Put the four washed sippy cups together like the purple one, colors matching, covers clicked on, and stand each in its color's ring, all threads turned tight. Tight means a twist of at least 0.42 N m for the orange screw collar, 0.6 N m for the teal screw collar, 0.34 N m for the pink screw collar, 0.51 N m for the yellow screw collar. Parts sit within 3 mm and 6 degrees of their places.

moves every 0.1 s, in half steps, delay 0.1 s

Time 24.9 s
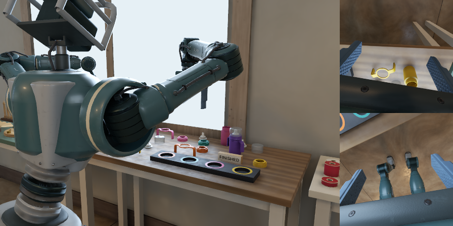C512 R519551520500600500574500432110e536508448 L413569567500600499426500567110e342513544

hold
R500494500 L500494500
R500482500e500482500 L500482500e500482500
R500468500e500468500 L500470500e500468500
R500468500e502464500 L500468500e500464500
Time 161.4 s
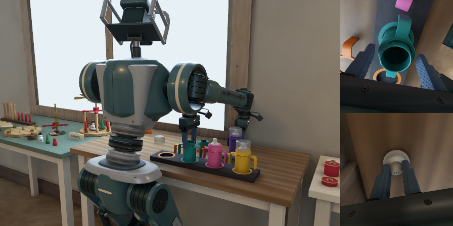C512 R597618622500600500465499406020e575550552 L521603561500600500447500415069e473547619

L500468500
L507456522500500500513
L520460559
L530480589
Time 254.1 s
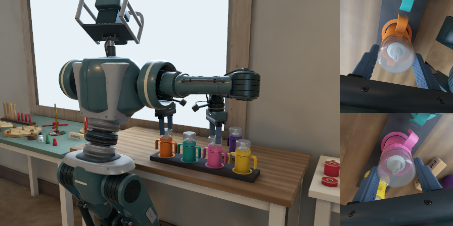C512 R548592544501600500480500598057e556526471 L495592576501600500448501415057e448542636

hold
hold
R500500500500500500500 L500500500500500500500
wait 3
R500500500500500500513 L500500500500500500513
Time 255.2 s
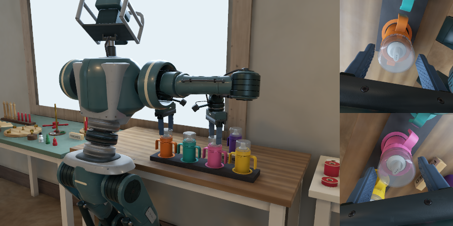C512 R547592544501600500479500598070e556526471 L495592577501600500448500414070e448542636

R500470500500500502500 L498474500
R514448501 L491454514
R550436504 L480438547
R582436509 L471436579e444454546
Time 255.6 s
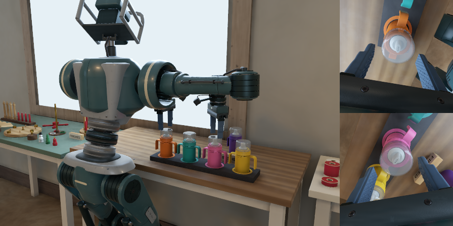C512 R552582545500600501480500598070e555526470 L493583581501600500448500414070e445537639

R602448514 L466446597500500502500e426446555
R602462512e511504514 L464458597e422460547
R582476509e517508521 L473472575
R554486506e513512521 L482482549502500500500
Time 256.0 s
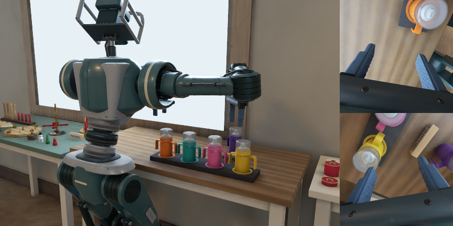C512 R572573547499600500479499598070e558527474 L486573601500600499448499414070e429529649

R526492503 L491492524
hold
hold
R500502500
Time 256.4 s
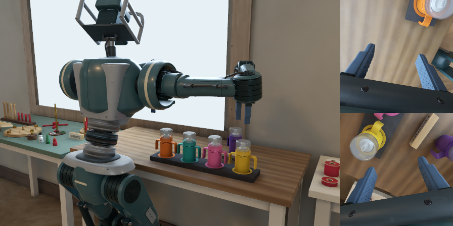C512 R576572547500600500479500598070e559528475 L485572604500600500448500414070e427529650

hold
hold
hold
hold
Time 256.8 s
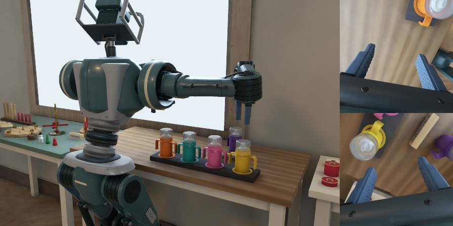C512 R576572547500600500479500598070e559528475 L485572604500600500448500414070e427528650

hold
hold
hold
hold
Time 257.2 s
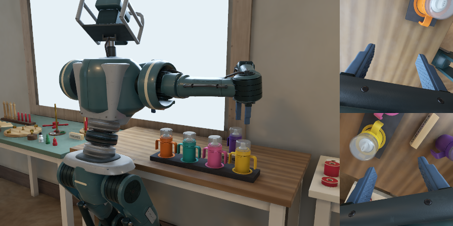C512 R576572547500600500479500598070e559528475 L485572604500600500448500414070e427528650

done
